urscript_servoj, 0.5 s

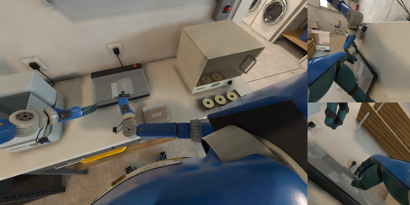R joints 19 15 -65 86 -72 -73 101, 549 -5 88, 81 -9 -57, 57 -6 82, 16, tips 15 31 125, 21 61 125, 4 62 124. L joints 64 78 -99 112 -28 4 47, 522 209 134, 62 -7 -78, 12 99 1, 96, tips 15 23 117, 21 -116 118, 4 -117 119. Torso joints 813. Camera 117 -25 688, 48 -20 -85, -38 -93 0
servoj([0.3231, 0.2625, -1.1421, 1.5072, -1.2634, -1.2718, 1.7626]) # right
rq_move(212) # right
set_thumb([0.015, 0.031, 0.125]) # right
set_index([0.021, 0.061, 0.125]) # right
set_middle([0.004, 0.062, 0.124]) # right
servoj([1.1097, 1.3688, -1.7320, 1.9625, -0.4896, 0.0711, 0.8250]) # left
rq_move(0) # left
set_thumb([0.015, 0.023, 0.117]) # left
set_index([0.021, -0.116, 0.118]) # left
set_middle([0.004, -0.117, 0.119]) # left
set_torso([0.813])

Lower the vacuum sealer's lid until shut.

servoj([0.2860, 0.2708, -1.1649, 1.5600, -1.2808, -1.3017, 1.7350]) # right
rq_move(150) # right
set_thumb([0.016, 0.019, 0.124]) # right
set_index([0.021, 0.074, 0.125]) # right
set_middle([0.004, 0.074, 0.125]) # right
servoj([1.1071, 1.3678, -1.7308, 1.9621, -0.4901, 0.0698, 0.8238]) # left
set_index([0.021, -0.117, 0.118]) # left
